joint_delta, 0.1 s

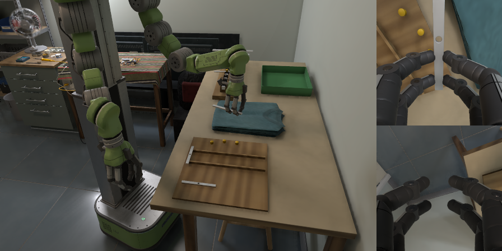R joints 38 -1 35 82 136 135 6, 453 -451 163, 19 -1 -98, 3 100 0, 23, tips 18 -19 146, 18 20 147, -18 19 147, -18 -19 147. L joints -8 24 18 69 124 143 35, 581 124 164, 0 0 -100, 13 99 0, 7, tips 18 10 146, 18 -12 146, -18 -11 146, -18 11 146. Torso joints 815. Base. Camera 1000 -942 827, -45 71 -54, 86 51 -4

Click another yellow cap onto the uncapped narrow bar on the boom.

R499497502503498502500499i500500500m500500500r500500500 L502498501501500501498493t500488494i500519492m500519491r500481492 B499503503
